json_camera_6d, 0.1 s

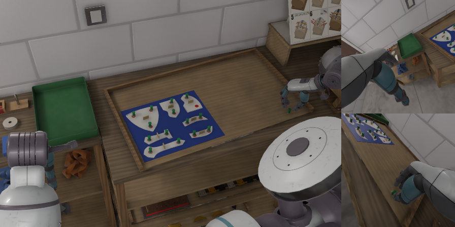R 525 -37 1651, -4 67 74, -80 -46 38, 22, tips 22 37 153, 34 79 155, 9 80 155. L -361 153 1107, -1 69 72, 45 65 -61, 119, tips 21 14 152, 30 -130 154, 6 -130 154. Base. Camera 1221, 1 -69 -72
{"right": {"position": [0.525, -0.037, 1.651], "rotation": [-0.593, 0.585, -0.554, -0.805, -0.460, 0.375], "gripper": 0.022, "thumb": [0.022, 0.037, 0.153], "index": [0.034, 0.079, 0.155], "middle": [0.009, 0.080, 0.155]}, "left": {"position": [-0.361, 0.153, 1.107], "rotation": [0.892, -0.319, 0.319, 0.451, 0.650, -0.612], "gripper": 0.119, "thumb": [0.021, 0.014, 0.152], "index": [0.030, -0.130, 0.154], "middle": [0.006, -0.130, 0.154]}, "base": [0.000, 0.000, 0.000]}

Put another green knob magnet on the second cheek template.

{"right": {"position": [0.525, -0.034, 1.653], "rotation": [-0.593, 0.585, -0.554, -0.805, -0.460, 0.375], "gripper": 0.017, "thumb": [0.022, 0.041, 0.153], "index": [0.034, 0.074, 0.155], "middle": [0.009, 0.076, 0.155]}, "left": {"position": [-0.361, 0.153, 1.107], "rotation": [0.892, -0.319, 0.319, 0.451, 0.650, -0.612], "gripper": 0.119, "thumb": [0.021, 0.014, 0.152], "index": [0.030, -0.130, 0.154], "middle": [0.006, -0.130, 0.154]}, "base": [0.000, 0.000, 0.000]}
